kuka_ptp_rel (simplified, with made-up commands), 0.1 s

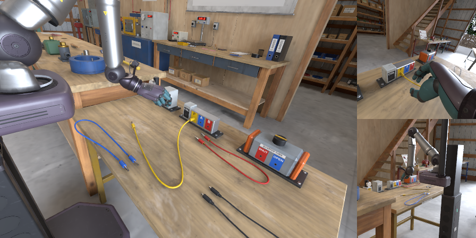R joints -6 47 3 131 47 -61 29, 499 -51 139, 55 -2 -84, 42 -86 29, 22, tips 15 28 124, 23 66 125, 6 66 125, -10 40 66, -21 39 59. Torso joints 770. Base. Camera 53 -588 460, 62 61 -49, 73 -68 9

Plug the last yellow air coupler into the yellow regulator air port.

PTP_REL {A1 -0.44, A2 -3.03, A3 -0.43, A4 0.94, A5 0.87, A6 5.99, A7 -6.55}
GRIP(22.5)
